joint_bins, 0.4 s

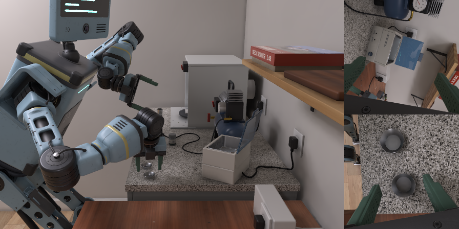R joints 76 55 -42 113 -92 94 -52, 456 -255 842, -6 35 -93, 99 16 0, 66. L joints 158 7 -110 135 -140 84 -144, 451 -40 1048, 90 -28 -33, 32 -9 94, 110. Torso joints 357. Camera 541 -1333 1345, 0 96 -27, 100 0 0

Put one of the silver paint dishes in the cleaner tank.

121 127 125 125 121 121 123 127 128 128 128 128 128 128 128 255 128
